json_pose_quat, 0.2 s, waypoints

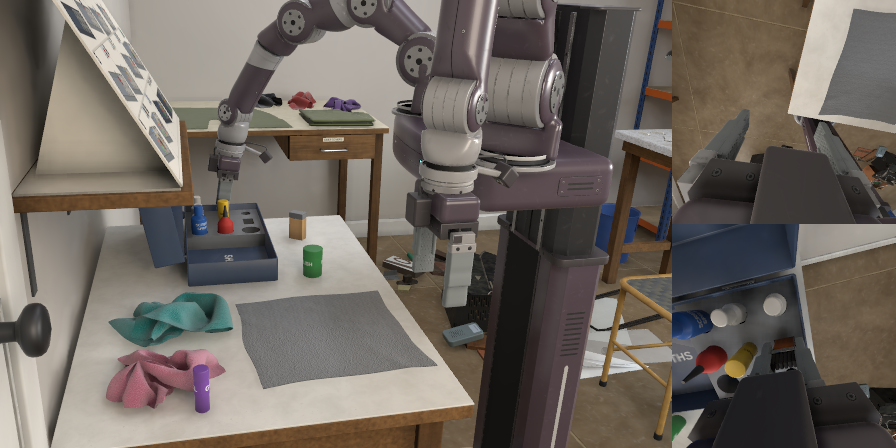R 455 -465 65, 16 0 -99, -3 -100 0, 31. L 237 355 222, 0 0 -100, 1 -100 0, 94. Base. Camera 554 1064 574, -23 -91 -35, -97 23 3
{"right": {"position": [0.455, -0.465, 0.065], "rotation": [0.000, 0.997, -0.014, 0.079], "gripper": 0.031}, "left": {"position": [0.237, 0.355, 0.222], "rotation": [0.002, -1.000, -0.005, -0.001], "gripper": 0.094}, "base": [0.000, 0.000, 0.000]}

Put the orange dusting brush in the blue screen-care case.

{"right": {"rotation": [0.000, 0.997, -0.007, 0.080], "gripper": 0.038}, "left": {"rotation": [-0.002, -1.000, -0.002, -0.002]}, "base": [0.000, 0.000, -0.001]}
